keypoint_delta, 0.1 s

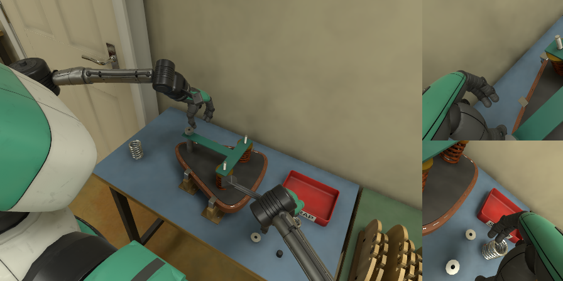R 165 599 356, 1 100 -1, 56 1 83, 60, tips 15 9 124, 24 84 125, 7 84 125, -10 40 66, -21 39 59. L -24 534 650, 0 100 1, -70 0 -71, 36, tips 15 -23 124, 23 -74 125, 6 -74 126, -10 -40 66, -21 -39 60. Base. Camera 1514, 2 69 73, 100 -2 0

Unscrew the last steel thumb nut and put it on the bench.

R499500500498499495503499503t500500500i500500500m500500500r500500500l500500500 L481500496497501497504501503t497504500r500500500l500500500 B500500500
